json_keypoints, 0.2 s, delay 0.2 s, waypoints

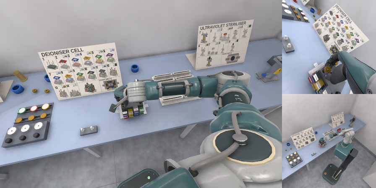R 469 -108 136, 1 0 -100, 97 26 1, 16, tips 15 30 124, 25 61 125, 7 62 125, -10 43 55, -22 42 51. Base. Head -27 55. Camera 118 -37 714, 51 -26 -82, -45 -89 0
{"arm": {"points": [467.6, -107.6, 255.6, 451.2, -112.4, 135.5, 486.1, -103.2, 135.8], "thumb": [14.7, 30.4, 124.1], "index": [24.6, 61.1, 125.0], "middle": [6.8, 61.8, 125.2], "ring": [-10.1, 43.3, 55.4], "little": [-21.9, 41.7, 50.5]}, "base": [0.0, 0.0, 0.000], "head": [-0.468, 0.961]}

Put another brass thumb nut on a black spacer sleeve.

{"arm": {"points": [467.4, -107.0, 255.6, 457.8, -105.0, 135.6, 478.0, -110.2, 135.7], "thumb": [18.6, 51.4, 117.1], "index": [22.2, 50.6, 121.3], "middle": [5.8, 50.8, 121.2], "ring": [-10.2, 43.6, 55.2], "little": [-21.2, 40.8, 51.3]}, "base": [0.2, 0.3, 0.000]}
